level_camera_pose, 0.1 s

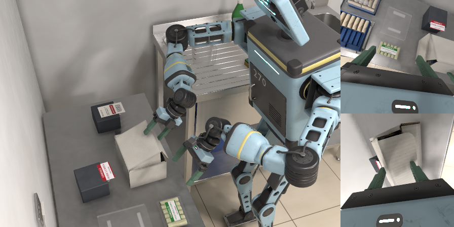R -67 1191 1203, -61 76 -22, 72 65 25, 67. L 48 1127 956, -57 78 -25, -40 -1 92, 110. Base. Camera 1329, 0 67 75, 100 0 0
R483798551439576478572565525067 L512782489443578475460499592110 B500500500

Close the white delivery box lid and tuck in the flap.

R486800552447583481578556527079 L513782482452585479460500592110
